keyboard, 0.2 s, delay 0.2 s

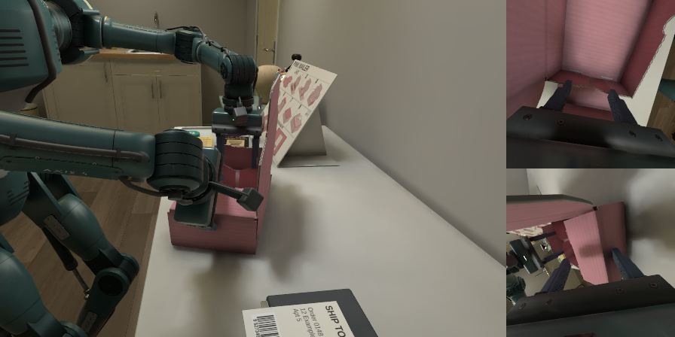R -58 282 524, 12 64 76, -9 77 -63, 78. L -26 297 749, 1 100 0, -99 1 15, 67. Base. Camera 1179, 1 39 92, 100 -3 0

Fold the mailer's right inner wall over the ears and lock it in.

R> f4 w3 k10 j2 x18
